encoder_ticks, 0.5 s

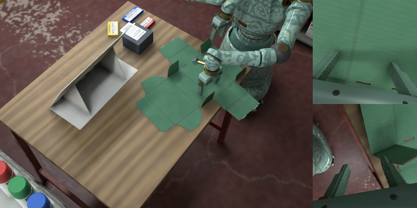R joints 97 9 -85 122 119 -131 70, 400 8 62, 24 -2 -97, 97 -5 24, 59. L joints 96 25 -81 70 115 -111 -12, 639 171 15, 0 0 -100, -100 3 0, 96. Torso joints 177. Base. Camera 1545 756 1459, -38 -39 -84, -72 69 1
3157,2153,1085,3435,3405,556,2849,59,3140,2337,1124,2844,3360,790,1910,96,177,0,0,2048

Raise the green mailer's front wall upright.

3127,2172,1115,3373,3277,500,2757,60,3131,2334,1124,2840,3350,799,1900,97,176,0,0,2048
